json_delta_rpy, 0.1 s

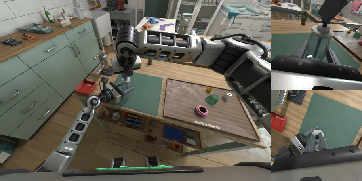R 462 41 160, 40 13 -91, 30 -95 0, 13. L 470 35 69, 65 -73 -20, -75 -66 0, 57. Base. Camera 116 -2 462, 63 -1 -78, -2 -100 0

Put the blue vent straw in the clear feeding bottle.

{"right": {"position": {"x": 0.0, "y": 0.0, "z": -1.3}, "grip": 0.00}, "left": {"grip": 0.43}}
